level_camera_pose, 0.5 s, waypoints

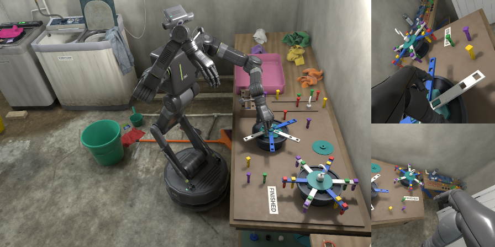R 5 752 1129, 0 100 0, 75 0 -67, 96, tips 15 -12 123, 21 106 124, 4 106 125, -13 107 122, -28 104 102. L 290 1203 1264, -1 100 0, -36 -1 93, 63, tips 15 5 125, 18 -100 126, 6 -45 89, -10 -40 66, -22 -39 60. Base. Camera 1352, -8 66 75, 99 12 0
R501688532500600500575500433096t500500500i500500500m500500500r500500500l500500500 L573801566499600500464499593063t500500500i500500500m500500500r500500500l500500500 B500500500

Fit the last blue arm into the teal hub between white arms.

L573801566499600500464499593071t500507498i498494498m500502487r500500499
